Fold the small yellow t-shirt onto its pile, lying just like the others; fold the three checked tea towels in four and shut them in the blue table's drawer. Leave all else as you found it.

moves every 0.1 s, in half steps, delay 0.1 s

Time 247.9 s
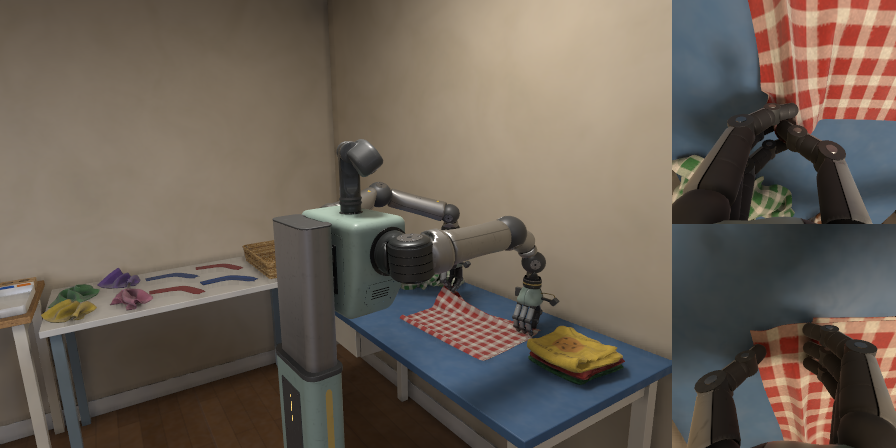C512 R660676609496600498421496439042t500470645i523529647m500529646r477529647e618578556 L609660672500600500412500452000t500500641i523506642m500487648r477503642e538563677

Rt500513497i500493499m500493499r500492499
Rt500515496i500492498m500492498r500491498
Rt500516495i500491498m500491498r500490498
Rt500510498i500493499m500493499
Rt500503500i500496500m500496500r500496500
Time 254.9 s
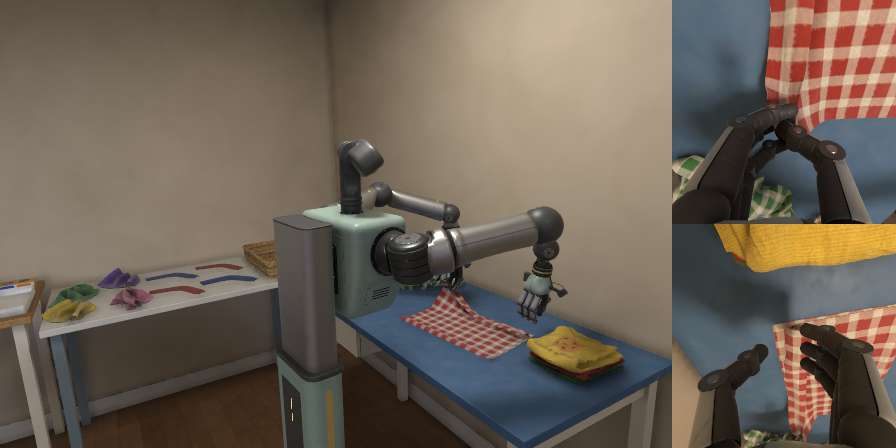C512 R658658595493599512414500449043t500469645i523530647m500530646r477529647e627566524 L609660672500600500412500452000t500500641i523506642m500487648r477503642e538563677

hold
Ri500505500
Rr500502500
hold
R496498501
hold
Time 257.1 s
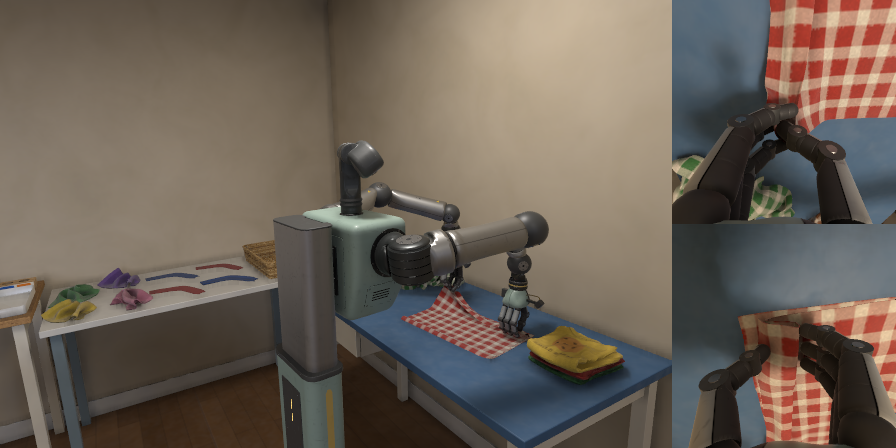C512 R645675602497600498418496443037t500473645i523527647m500528647r477527646e625572539 L609660672500600500412500452000t500500641i523506642m500487648r477503642e538564677

R499504498t500498500
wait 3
Rt500499500
R498498500t500501500i500498500m500498500r500498500
R500498500t500502500m500499500
Rt500499500i500499500m500501500r500499500
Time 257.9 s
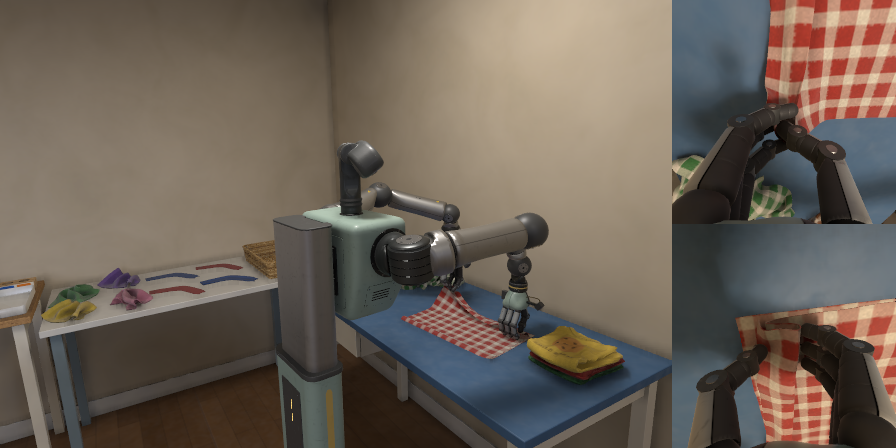C512 R645675602497600498418496443036t500472645i523526647m500526646r477526647e625573539 L609660672500600500412500452000t500500641i523506642m500487648r477503642e538564677

R500500500t500502500i500497500m500498500r500497500
R501500502t500506499i500497499m500497500r500497499
Rt500515496i500492498m500492499r500492498
R502498500t500523492i500488497m500488497r500488497
R502498500t500521492i500488497m500488497r500488497
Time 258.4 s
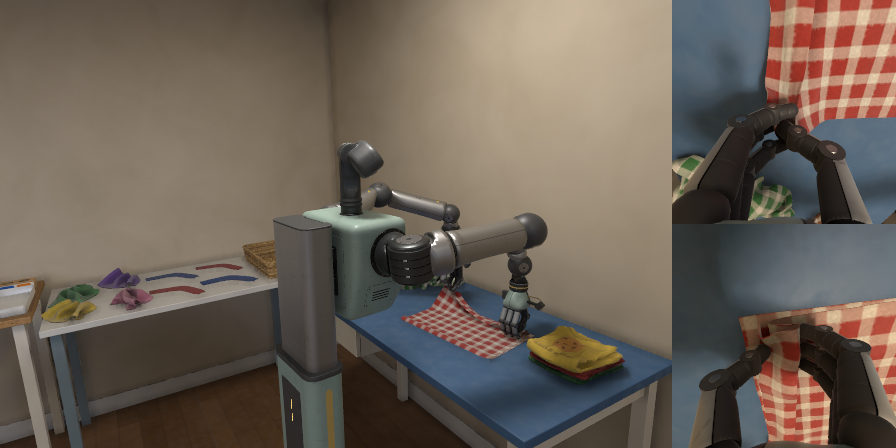C512 R646676602497600498418496443024t500480643i523521645m500522646r477521645e624573540 L609660672500600500412500452000t500500641i523506642m500487648r477503642e538564677

R502498500t500516493i500489497m500489497r500489497
Rt500510496i500492498m500492498r500492498
R500498500t500507498i500494499m500492498r500494499
R501498502t500505499i500496500r500496500
R501500502t500507499i500495500m500490498r500496500
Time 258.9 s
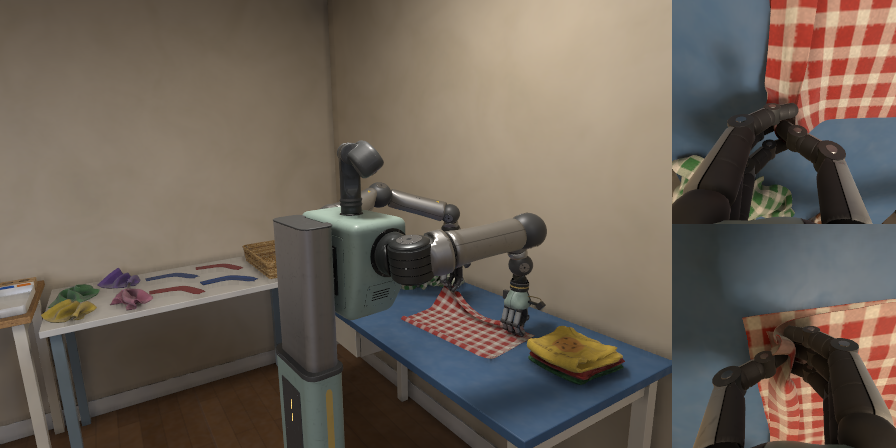C512 R647676603497600498418496443001t500496638i523508643m500515645r477508643e624573541 L609660672500600500412500452000t500500641i523506642m500487648r477503642e538564677

Rt500507497i500495499r500495499
R502498500t500509497i500495499m500488497r500495499
R502498500i500494498m500487496r500494498
R502498500t500510496
R502500500i500494498m500486495r500494498
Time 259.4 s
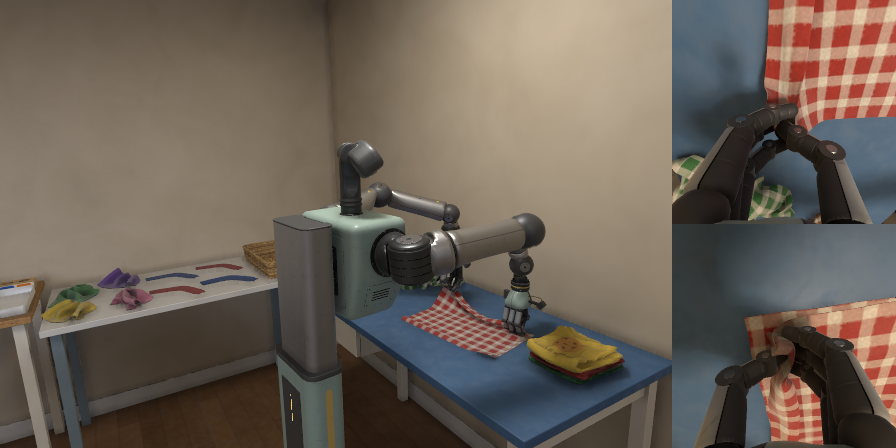C512 R648676604497600498418496443000t500497639i523505643m500515646r477506644e624573542 L609660672500600500412500452000t500500641i523506642m500487648r477503642e538564677

R502500500t500511495r500494498
Rm500485495
Ri500495498r500494498
Rt500511494i500494498r500493497
Rm500484494
R499498498t500512494
R497494497 L495496497
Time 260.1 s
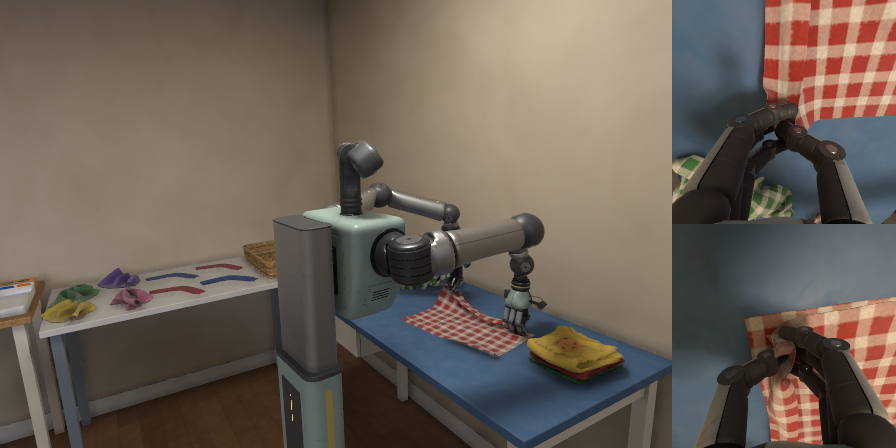C512 R648676604497600498418496443000t500497640i523502643m500515647r477505644e624573542 L609660672500600500412500452000t500500641i523506642m500487648r477503642e538564677

R493488496 L491492494
R487478493500502498500m500483494r500493497 L487488493
R484468490i500497499 L483484492
R480460487502502499500t500512493 L480480489
R479456485502504499500 L478480487
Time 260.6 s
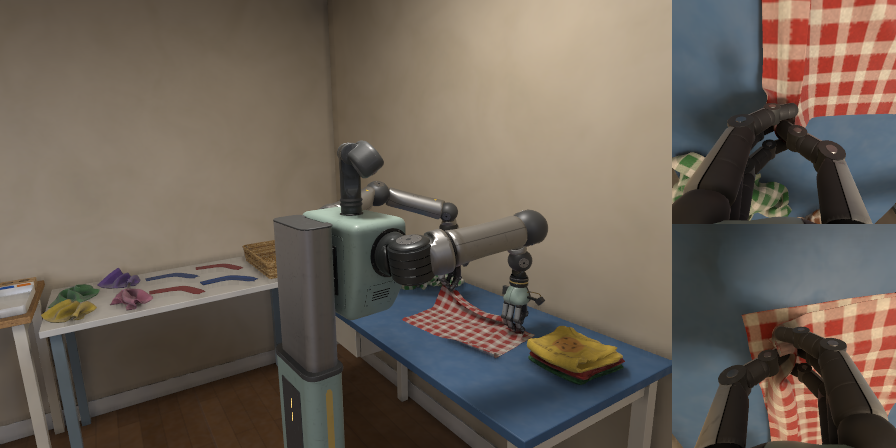C512 R645668602498600499417498445000t500498640i523499642m500515647r477503644e625569537 L605657670500600500412500452000t500500641i523506642m500487648r477503642e535562679

R479456485r500494498 L478480487
R478456487500502498500 L478480489
R478456487500504498500m500482494 L478480489
R480458487m500482493e495464486 L478482489
R482462488500502500500t500513493r500494497e492458490 L480482487
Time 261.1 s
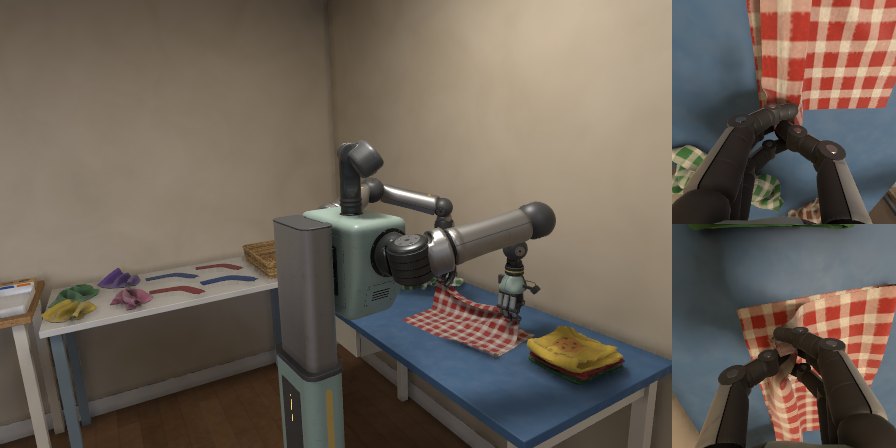C512 R640658598500600500415500447000t500498640i523498642m500515648r477503644e625561530 L600652667500600500412500452000t500500641i523506642m500487648r477503642e531559682

R484466490500502500500i500499500m500482493 L484484490
R488478491500502500500 L487490493
R493486494 L493494496
Ri500498499m500481493 L497496497
R498498500
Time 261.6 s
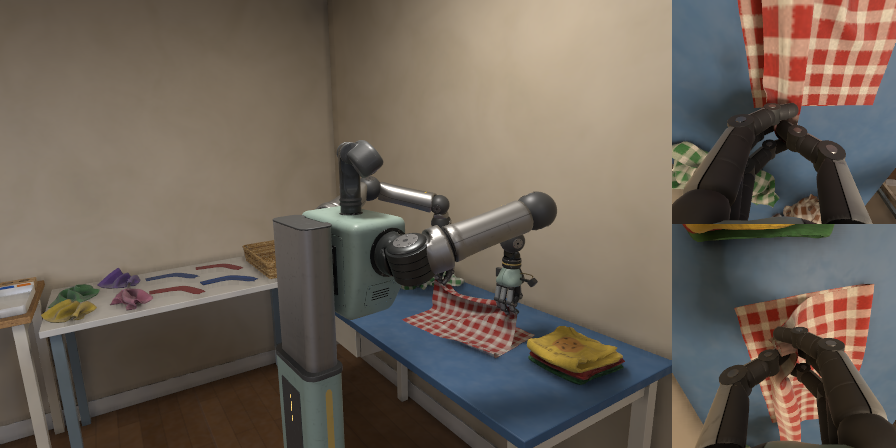C512 R638653597500600500415500448000t500498640i523498642m500515648r477503644e624557528 L598650665500600500412500452000t500500641i523506642m500487648r477503642e529557683

hold
hold
Rr500493497
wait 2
R497496497 L497496497
R493492494t500513492 L493492496
R488484491 L485484492500502500500e497480495
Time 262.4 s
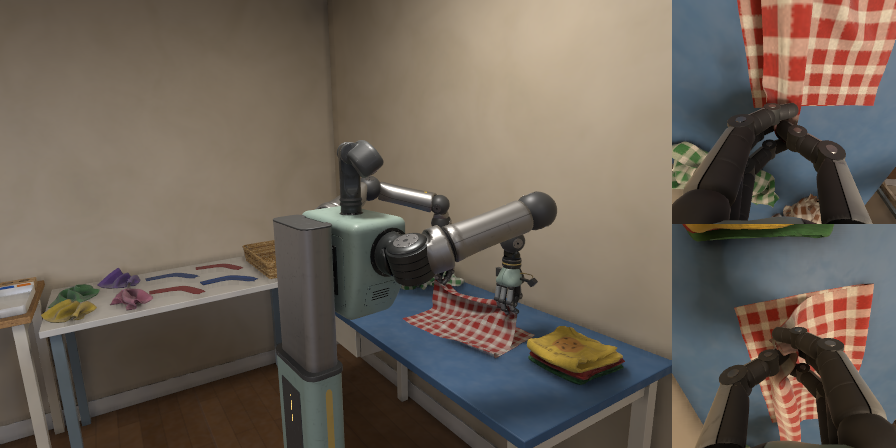C512 R638652597500600500415500448000t500498641i523497641m500515648r477502644e624557527 L597650665500600500412500452000t500500641i523506642m500487648r477503642e528557683

R482478490500500502500 L478478487500504502500e494468492
R475472486e493476494 L473470483498504501500e489468495
R472468481498498501500e488462491 L468466480497504503500
R468464478497498503500e489466485 L462462479497506503500
R464462477e492476484 L458460476497506503500e479462495
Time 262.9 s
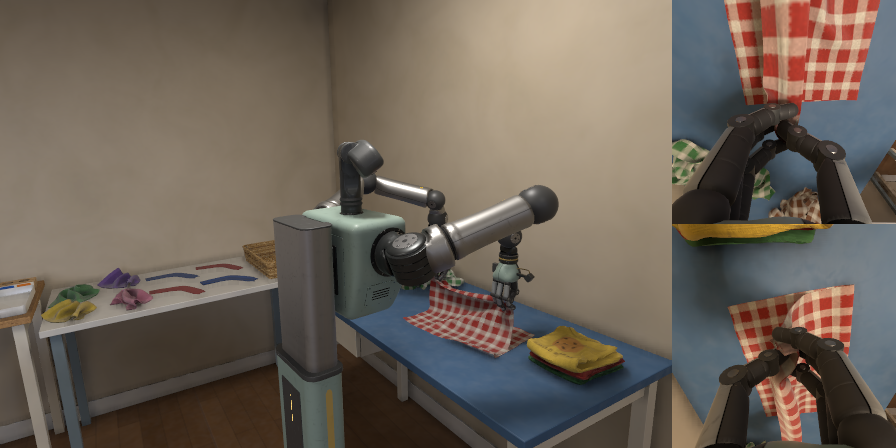C512 R632646593498600499415498447000t500498641i523497641m500515648r477502644e622549523 L591643661498600499410498456000t500500641i523506642m500487648r477503642e523549683

R464462477499500504500e490472483 L459460474497506503500e477458493
R465464475499500506500e485464486 L459460474497506503500
R463464475497500505500 L457462473497506505500
R462466477497498505500 L456462475497506505500e479470493
R462464477497498505500e487472485 L457462473497506505500e478460487
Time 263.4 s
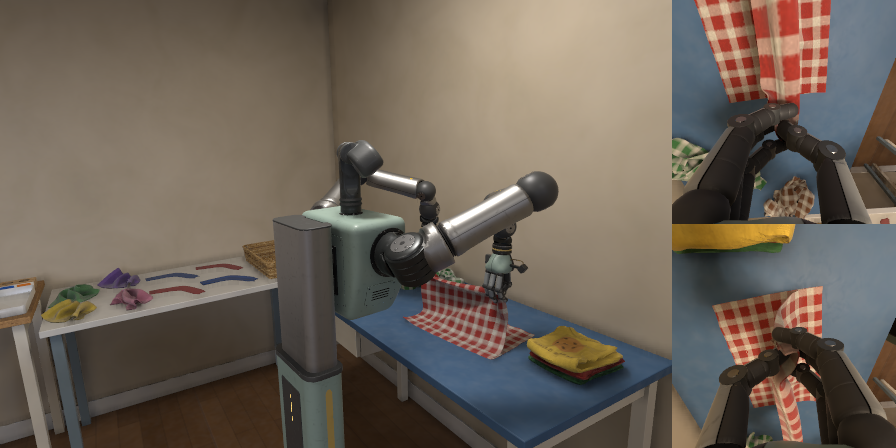C512 R623636587495600497416494447000t500498641i523497641m500515648r477502644e619541517 L580633655494600496408493461000t500500641i523506642m500487648r477504642e516540682

R461464472496500507500e480462487 L457458472496508507500e478466489
R461462472496500509500e482468488 L455458471494508509500e481476493
R461464474496498509500 L455458473494506509500e478472489
R463468475494498509500 L455462473494506509500e477466484
R461470472494500509500e486478489 L455468471494508509500e478472489
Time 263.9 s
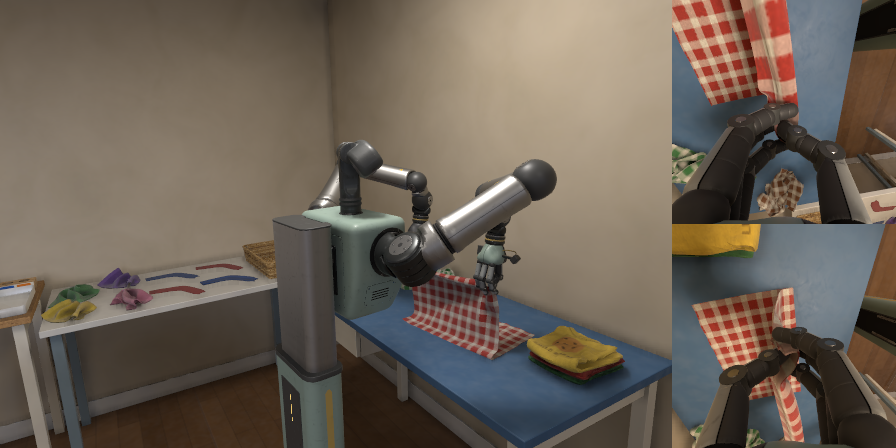C512 R613627580488599493417486446000t500498641i523497641m500515648r477502644e615534512 L568622648488599493407486467000t500500641i523506642m500487648r477504642e508531680

R459478472496500509500e483474486 L453476471494508509500e482486498
R457488472496498509500e487484485 L452486470494506509500e485496503
R456494469493500511500 L452492470491506510500e491500504
R453498471493500513500 L452498470489506514500e495504505
R455502471493500511500 L453502471489506514500
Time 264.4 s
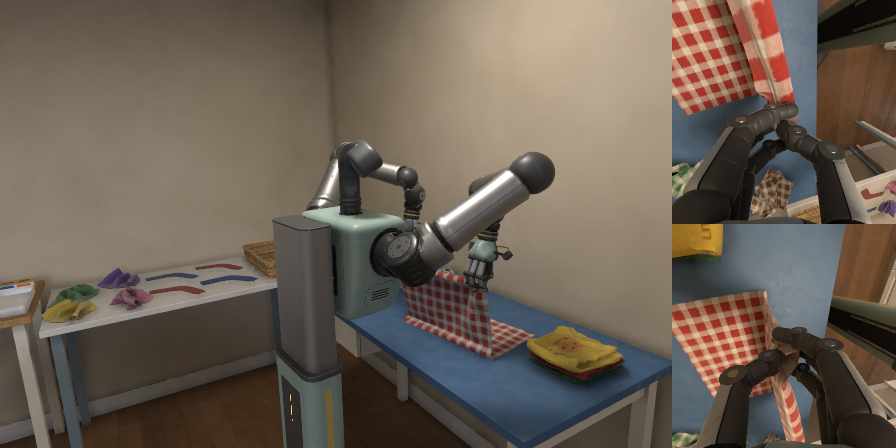C512 R602623572479597488419476447000t500498640i523497641m500515648r477502644e612531508 L556617640479597487406476475000t500500641i523506642m500487648r477504642e504529680

R457504472493500511500 L455502471491506512500
R464502477496500509500 L463500475493506511500
R472502481496500507500 L470502481494504509500
R481502485497500505500 L478502487495502505500
R486500491 L488500491497502503500
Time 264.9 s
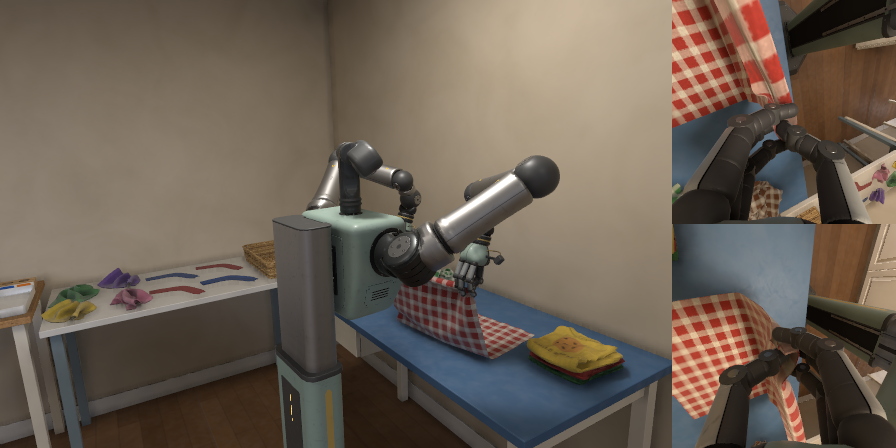C512 R592624566471594483421467448000t500498640i523497641m500515648r477502644e613533505 L546618633469593482408466481000t500499641i523506642m500486648r477504642e503531682

L493500496
hold
hold
hold
hold
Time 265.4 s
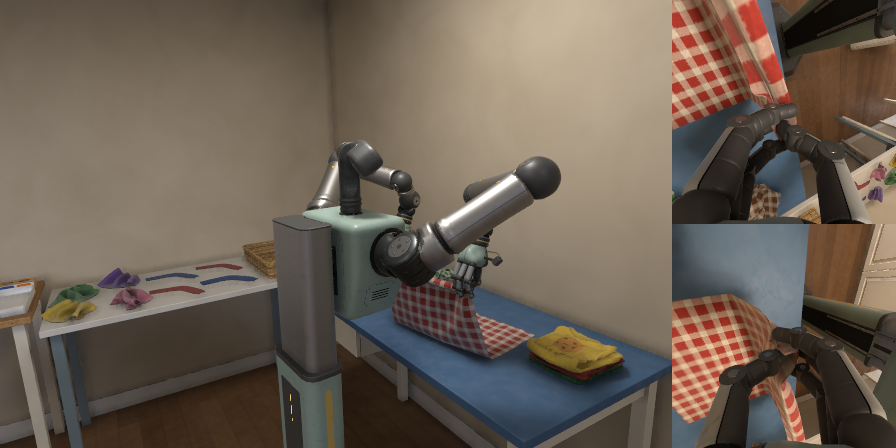C512 R591624565471594483422466448000t500498640i523497641m500515648r477502644e613533504 L545619633468593481408464482000t500499641i523506642m500486648r477504642e503531682

hold
L499498498
R500500500 L500498498
R502502500 L502500500500498500500
R508504502 L508504502
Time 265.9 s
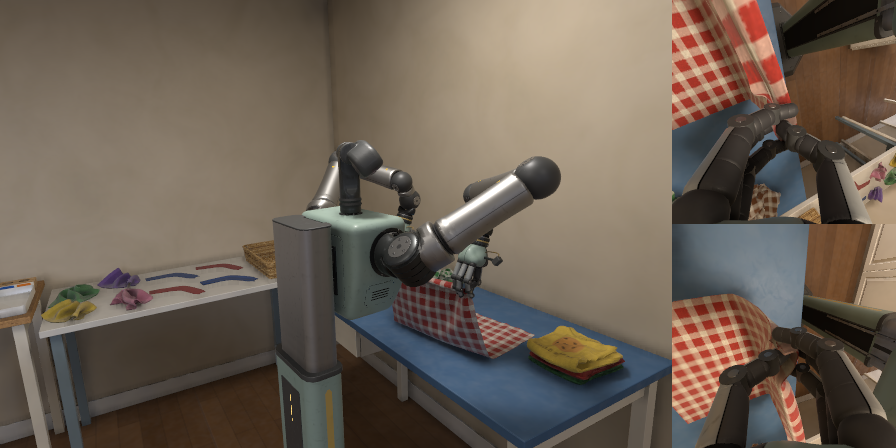C512 R591625565471594483422466448000t500498640i523497641m500515648r477502644e613533505 L545619633468593481408464482000t500499641i523506642m500486648r477504642e503531682

R518506504500500502500 L515506506502496500500
R525508508 L523508507502496500500
R532512512500498502500 L531510509502494500500
R536516513 L534516514504492501500
R535520516500498500500e505504530 L533520518504492501500e532502487
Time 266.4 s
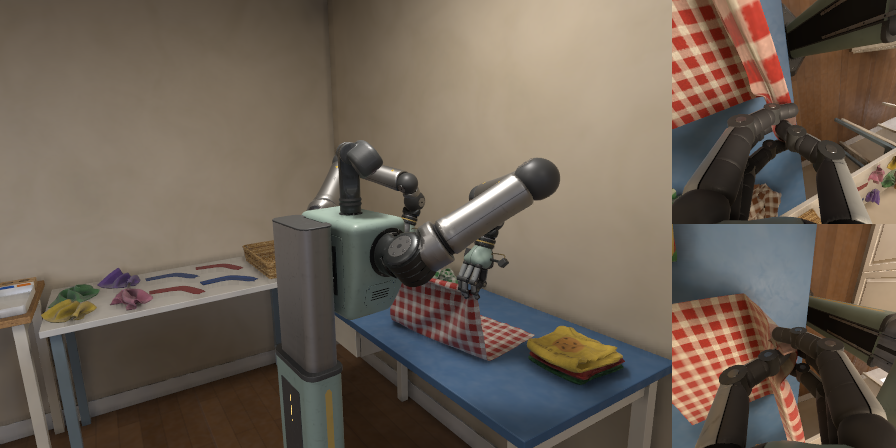C512 R598627568469593482423464447000t500498640i523497641m500515648r477502644e615535509 L552621635468593481410464477000t500499641i523506642m500486648r477504642e509532681

R533524518e504504534 L533524518504494501500
R533526518 L532528520504494499500
R531528518 L532530520502494499500
R528530519 L532532520502494499500
R529532517500500498500 L530536519502494499500
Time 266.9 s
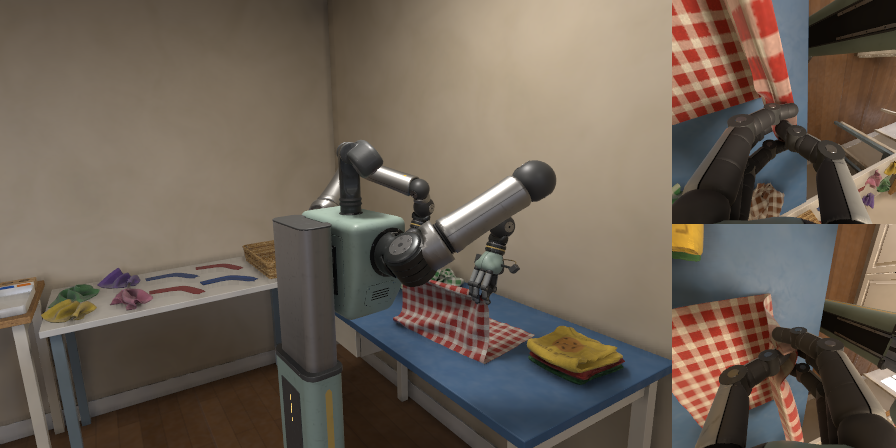C512 R607634573469593482423464447000t500498640i523497641m500515648r477502644e617537517 L561628640468593481411464471000t500499641i523506642m500486648r477504642e517535679

R527532517 L528536519504494499500
R525534516 L528536519504494499500
R525534516502500499500 L528538519502494500500
R527534517 L530538519502494500500
R527532517500500498500 L530538519504494499500e531520489
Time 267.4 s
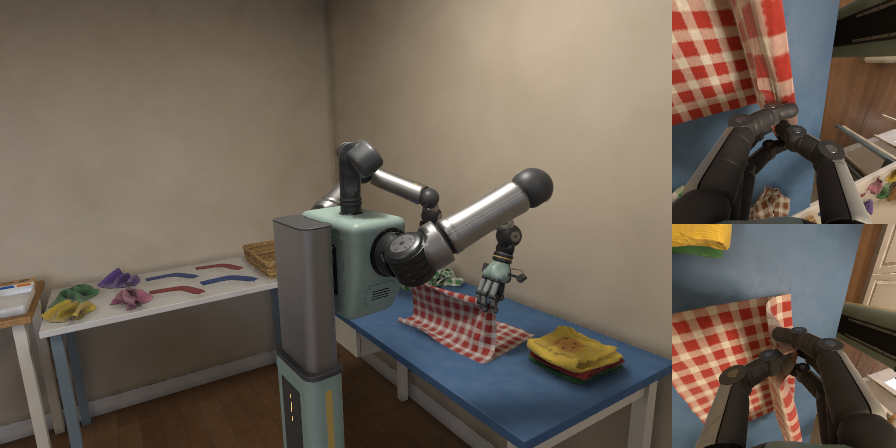C512 R615644578469594482423465446000t500498640i523497641m500515648r477502644e619543525 L570639646469593481413464465000t500499641i523506642m500486648r477504642e525542678

R527534517 L530538519504494499500e532518487
R527532517500500498500 L530536521502494499500
R526530519 L530534521502494499500
R526530519503500497500e508534529 L530534519504494499500
R528530519e508538527 L530534519504494499500
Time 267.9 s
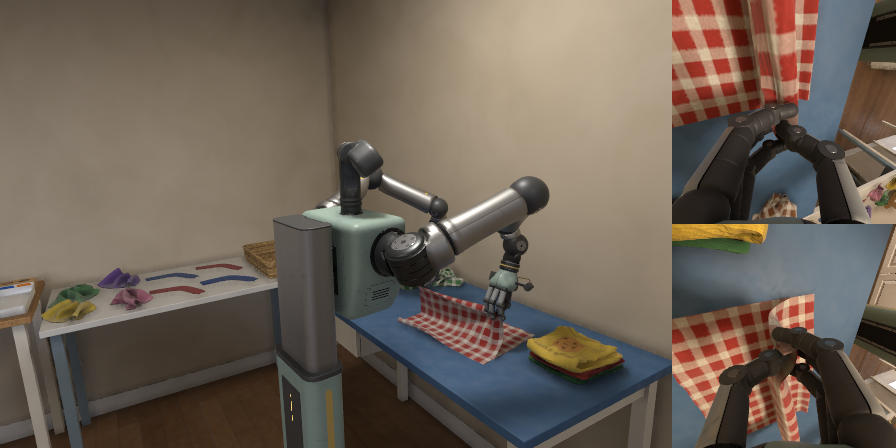C512 R624654584471594483423466446000t500498640i523497641m500515648r477502644e621550533 L580650652470594483416466459000t500499641i523506642m500486648r477504642e533547675

R529528517 L532534520502494499500e530540493
R529528517500500498500 L532532522502494499500e530544495
R528528519501500496500 L530532521504494499500
R528528521 L530532521504494499500
R526528519 L530534519504494499500m500521492
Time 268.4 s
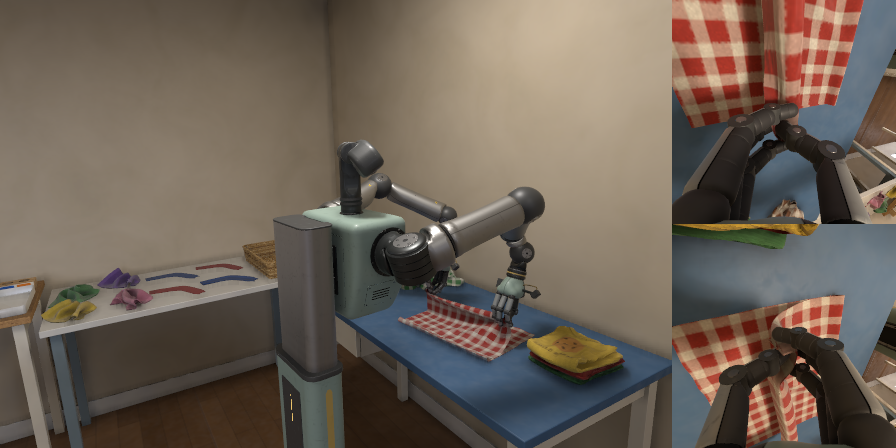C512 R631661589472595483422467446000t500498640i523497641m500515648r477502644e621557541 L588659657472594483418467454000t500499641i523506642m500486648r477504642e541557673

R528526519501500496500e498542534 L532532520502494499500
R528526519e499546533 L532532522503494497500
R526528519503500497500 L528532521505494497500
R523524518503500497500 L526530519505496497500e524542483
R520520513503500495500 L521526515505496497500e523542483
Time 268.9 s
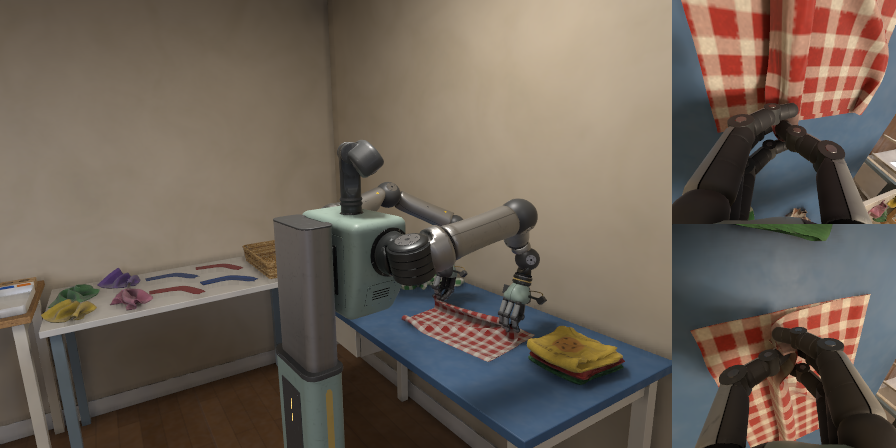C512 R640670595474595485422470446000t500498640i523497641m500515648r477502644e620566549 L598669664474595485420470448000t500499641i523506642m500487648r477504642e547566668

R516516510 L516522512503496497500i500501500
R513510507501500496500 L512514509503498497500
R507506506 L507508506
R501502502 L501504502502498499500
hold
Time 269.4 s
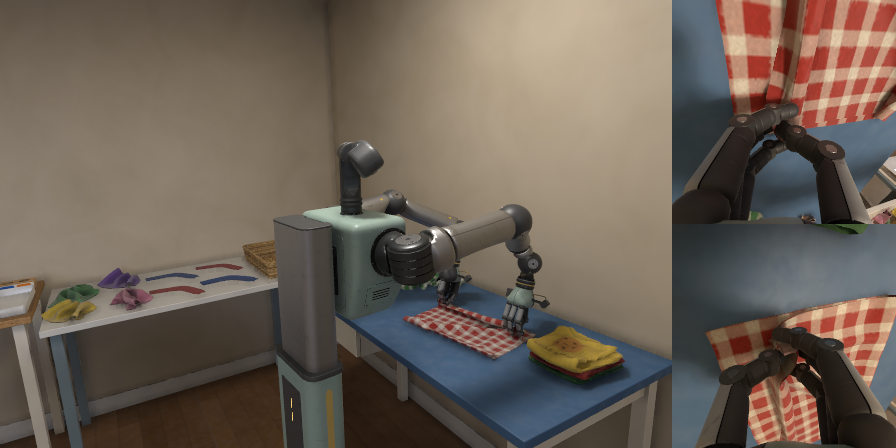C512 R643673597476596486421472445000t500498640i523497641m500515648r477502644e619569552 L601673666476596486421472446000t500499641i523506642m500487648r477504642e550570666

hold
hold
R495496497 L495494497
R491492494 L491490494498502500500
R486484491 L486480491498504500500
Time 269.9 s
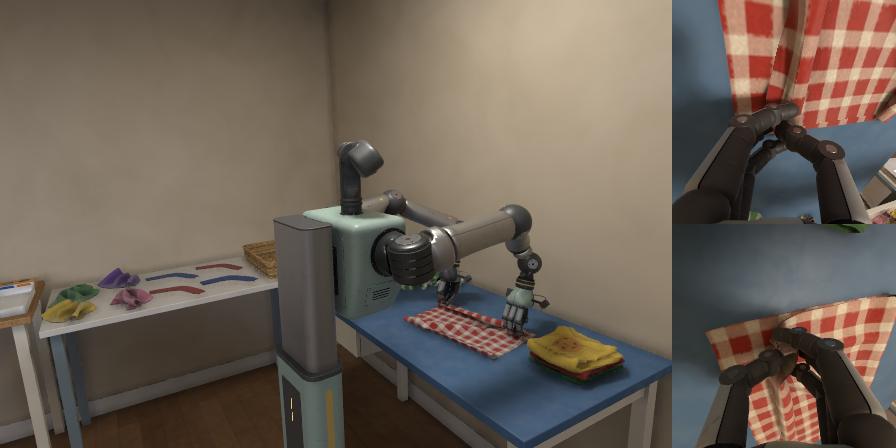C512 R643673597476596486421472445000t500498640i523497641m500515648r477502644e619568551 L601672666476596486421473446000t500499641i523507642m500487648r477504642e549569667

R480476487500500502500 L478472487498504501500
R474468481499500504500 L471460483498504501500
R468462478 L466454480498506501500
R464460477500500502500 L464452479496506501500
R464460477499500504500 L464454477495508503500
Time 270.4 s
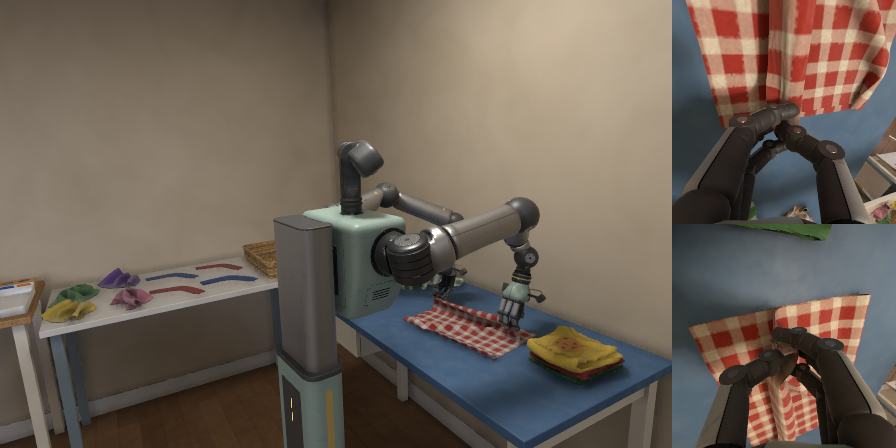C512 R636664593475596485421471445000t500498640i523497641m500515648r477502644e621561543 L594662662475596485418471450000t500499641i523507642m500487648r477504642e542561672

R464462477 L462452477497508503500
R464464477497500503500 L463454475498508501500
R464462477 L463456475496506501500e477468509
R462462477497500503500 L461456474495506503500
R464462477 L460456476495506503500
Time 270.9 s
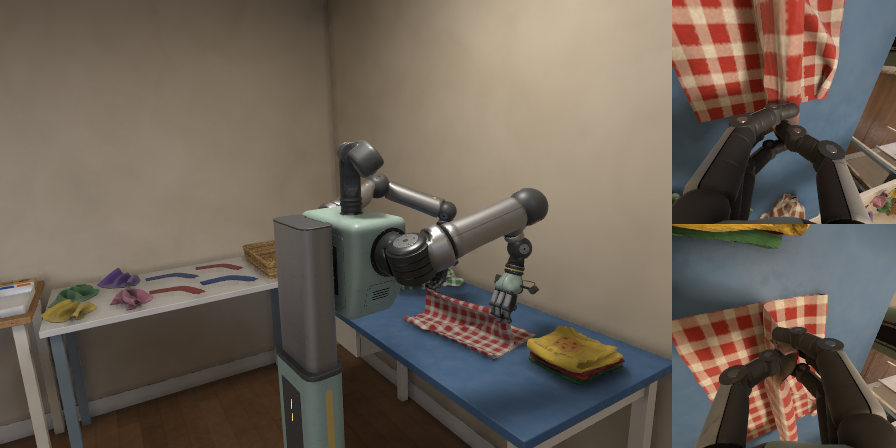C512 R627654587473595484422468446000t500498640i523497641m500515648r477502644e622554534 L584650655472595484416468457000t500499641i523507642m500487649r477504642e535552676

R465464475499502504500 L463456475496508501500e478460499
R464462477499500504500 L461458474496508501500e476456496
R465462475497500503500e490466483 L461458474495506503500
R465458475e483456484 L458456476495506503500
R464456477e487462478 L458452476496508501500
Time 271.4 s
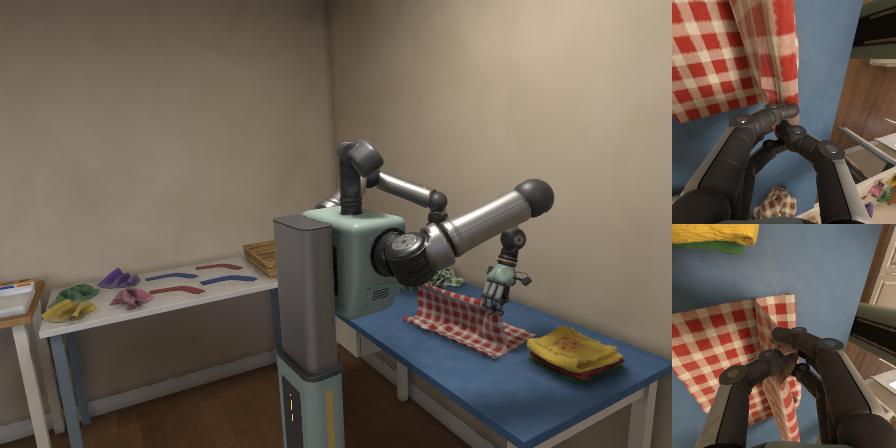C512 R618644580471594482423466446000t500498640i523497641m500515648r477502644e620546526 L574639649470594482414465464000t500499641i523507642m500487649r477504642e526543678

R462456477499500504500 L459452474496508501500e473462494
R462456477 L459452472495508503500e474458490
R465458475e487470476 L457456472495508503500e475468494
R465462475500500502500e480462479 L457460472495508503500e473478500
R461468474e485472478 L455466473495506503500e474486504
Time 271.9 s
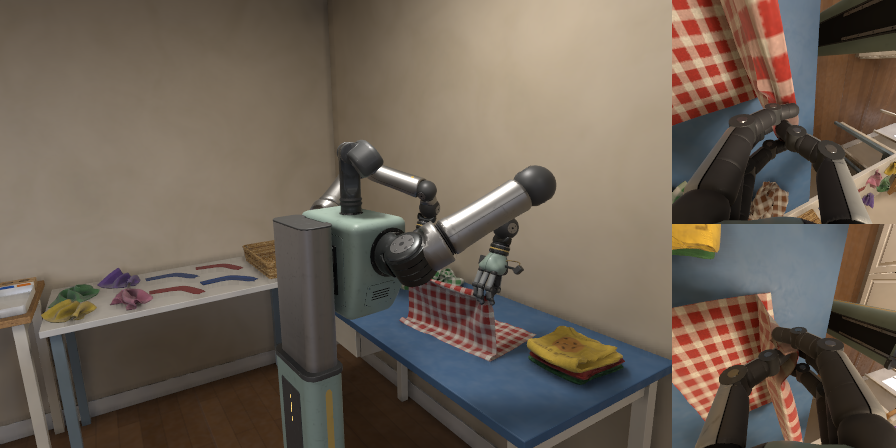C512 R608633574469593482423464447000t500498640i523497641m500515648r477502644e617537517 L563627641467592481412463472000t500499641i523507642m500487649r477504642e517534677

R458474476498500501500 L455474473495506503500e476490507
R459484474497500503500 L455484471493508503500
R456494469497500505500 L454492467493510503500
R452502466497500505500 L451502466493510504500
R449508465496500507500 L449508465493508504500
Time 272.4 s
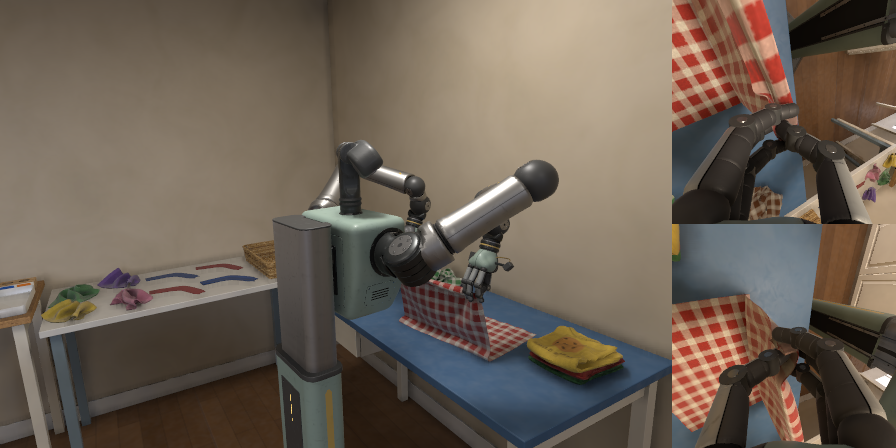C512 R597630566467592480425461447000t500498640i523497641m500515648r477502644e616536509 L551623633463590479411459481000t500499641i523507642m500487649r477504642e511533681

R450514468496502507500 L450514468493508504500
R453520471496502507500 L456520469492508506500
R459530472496500507500 L459530472492506508500e507522512
R465538475496500507500 L463538475492504506500e508534516
R472538481497500505500 L470538481493504504500t500486492
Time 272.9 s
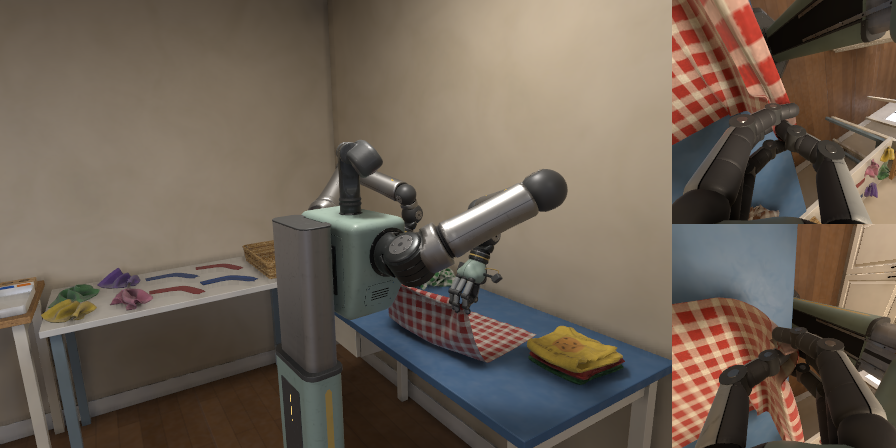C512 R585637559461589477427454449000t500498640i523497641m500515648r477502644e619542505 L539630625457587475412453489000t500499641i523507642m500487649r477504642e511540685

R477532484497500505500 L475532484495502505500
R484522490 L484524490497502503500r500503499
R489514493 L489514493t500486491m500522491
L495506497i500501499
hold
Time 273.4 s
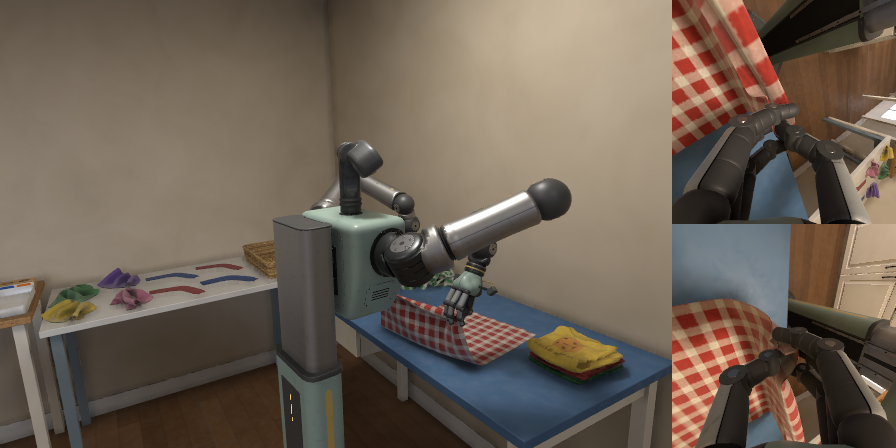C512 R582642556458587475428452450000t500498640i523497641m500515648r477502644e621546506 L536636623454585474413451492000t500498641i523507641m500486649r477505642e513545687

hold
R498500500
hold
hold
L498498500
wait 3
R500500500 L500500502
R504500501 L503502505
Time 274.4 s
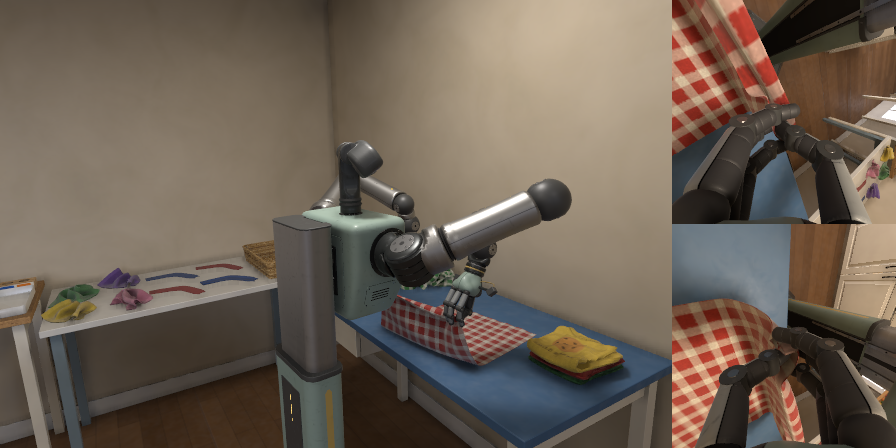C512 R582643556458588475428452450000t500498640i523497641m500515648r477502644e621546506 L536636623455585473413451492000t500498641i523507641m500486649r477505642e513545687

R509504504 L509506506502498500500
R512506509500500498500 L514508509502496499500
R518510512 L520512513502496499500
R521512515503500497500 L525514518504494499500
R527514517 L528518521507494497500
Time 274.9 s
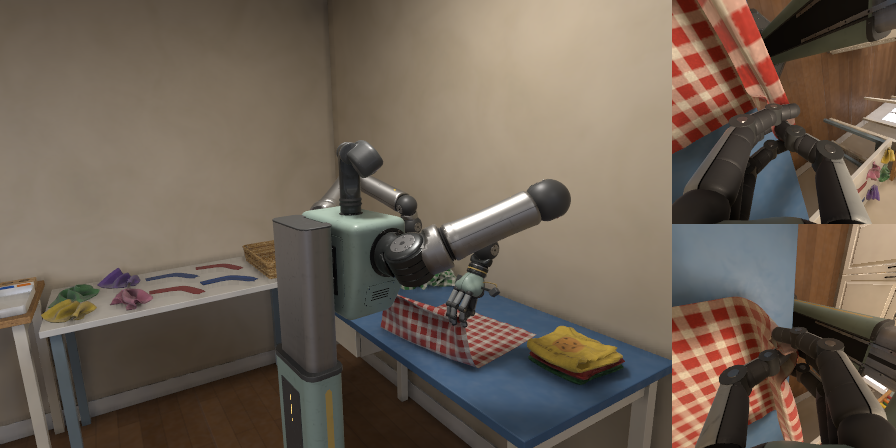C512 R585645559459588476428452450000t500498640i523497641m500515648r477502644e621547508 L540638626456586473413452489000t500498641i523507641m500486649r477505642e515546686

R529516517503500497500 L532520520507494497500
R528516519501500496500 L532520520507492497500
R528516519501500496500 L532518522507492497500
R528516519503500497500 L532518522507494497500e518500492
R528516519503500497500 L532520522507494497500e521502490
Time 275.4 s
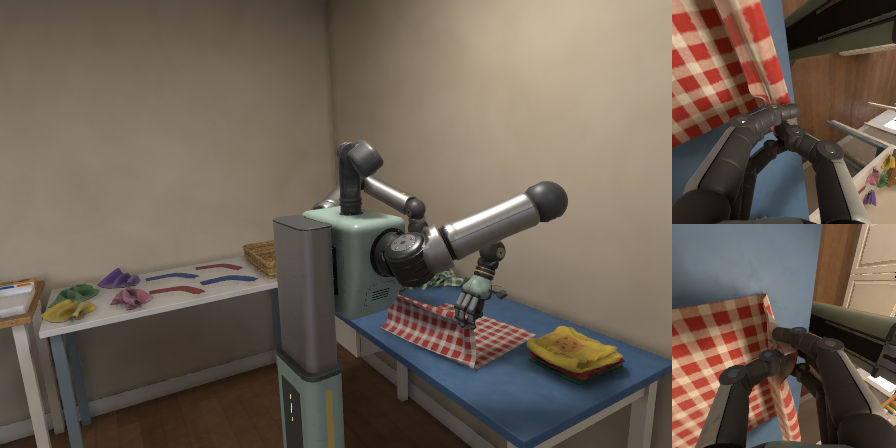C512 R594649564461589477427455449000t500498640i523497641m500515648r477502644e622549514 L549644632459588476414454480000t500498641i523507641m500486649r477505642e520547684

R528516519503500497500 L532520522507492497500e521506490
R528516519501500496500 L532520520507492497500e520508492
R528516519501500496500 L532520522505494497500e520508492
R528518519503500497500 L532522522505494497500
R528518519503500495500 L532522520507492496500
